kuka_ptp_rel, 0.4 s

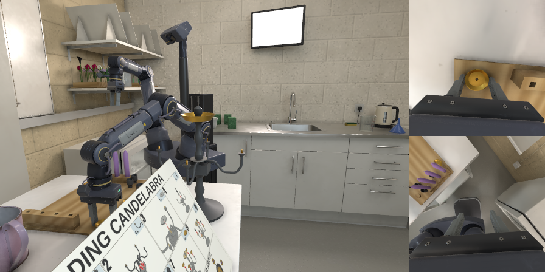R joints -39 -12 -8 104 -23 92 31, 302 -200 1243, 12 0 -99, -2 -100 0, 60. L joints 12 60 -10 46 -11 69 23, 630 387 922, 0 0 -100, 59 -81 0, 54. Torso joints 573. Base. Camera 877 1089 1330, -68 -70 -20, -71 70 -1

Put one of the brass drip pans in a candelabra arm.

L: PTP_REL {A1 -0.82, A2 -4.99, A3 -1.60, A4 0.71, A5 1.20, A6 4.13, A7 5.92}
L: GRIP(45.0)
